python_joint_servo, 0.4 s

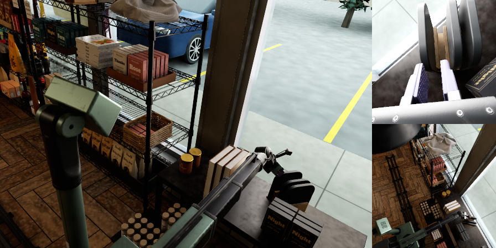R joints -1 183 183 -30 -54 -135, 924 -66 135, 59 -40 -70, -56 -83 0, 23. Torso joints 669. Base. Camera -268 -270 1007, 71 48 -51, 61 -79 10
arm.servo_j([-0.009, 0.183, 0.183, -0.520, -0.943, -2.365])
arm.gripper.move(0.023)
torso.move(0.669)
base.move(0.000, 0.000, 0.000)

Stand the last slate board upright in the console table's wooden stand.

arm.servo_j([-0.023, 0.155, 0.154, -0.502, -0.928, -2.394])
